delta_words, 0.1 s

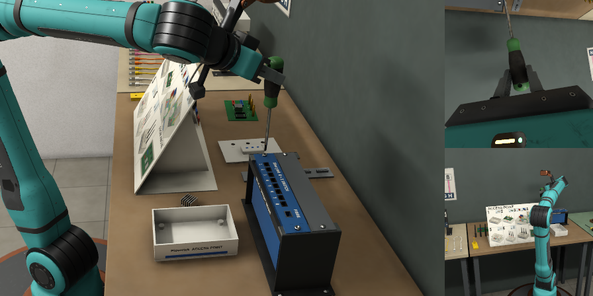R 109 339 855, 72 49 50, -58 1 82, 32. Base. Camera 660, 2 51 86, 100 -5 0

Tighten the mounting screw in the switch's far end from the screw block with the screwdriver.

R down 1 away 1 tipaway 0 close 10 B500500500
